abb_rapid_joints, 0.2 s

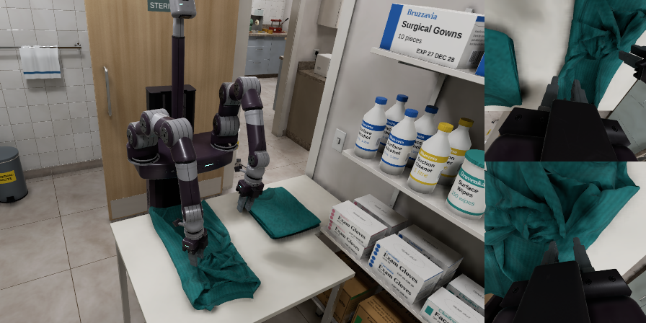R joints -8 52 16 94 21 16 -46, 464 -110 877, 3 10 -99, 57 -82 -7, 32. L joints -7 13 40 96 15 34 -5, 404 113 1011, -4 -14 -99, 0 -99 14, 28. Torso joints 799. Base. Camera 1294 -498 1815, -73 48 -48, 49 86 10
T_ROB_R: MoveAbsJ [-8.1,51.6,16.5,94.4,20.5,15.8,-46.4], vmax, fine, tool0;
T_ROB_R: g_MoveTo 32.2;
T_ROB_L: MoveAbsJ [-7.3,12.9,39.9,95.7,14.9,33.7,-5.4], vmax, fine, tool0;
T_ROB_L: g_MoveTo 28.0;
Set_torso [798.8];
Set_base [0.0,0.0,0.0];

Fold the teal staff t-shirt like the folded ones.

T_ROB_R: MoveAbsJ [-8.5,52.4,16.7,93.6,20.7,15.3,-47.2], vmax, fine, tool0;
Set_base [-0.1,0.0,0.0];
